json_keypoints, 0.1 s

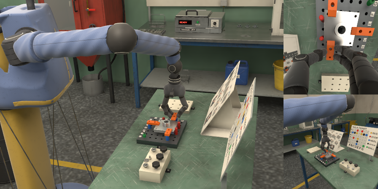R 772 -71 86, -2 -1 -100, -98 19 2, 19, tips 0 -22 176, 15 19 177, -15 19 178. Base. Camera 871 -1678 945, -15 90 -42, 99 14 -6
{"arm": {"points": [774.9, -70.0, 206.1, 791.3, -74.8, 85.8, 753.2, -67.6, 86.5], "thumb": [0.0, -22.4, 176.1], "index": [15.2, 19.0, 177.4], "middle": [-15.2, 18.9, 177.7]}, "base": [0.0, 0.0, 0.000]}

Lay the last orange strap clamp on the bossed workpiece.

{"arm": {"points": [776.0, -69.0, 204.8, 785.2, -71.3, 84.5, 761.5, -66.8, 85.1], "thumb": [0.0, -11.7, 172.5], "index": [15.2, 11.5, 174.8], "middle": [-15.2, 11.3, 175.0]}}
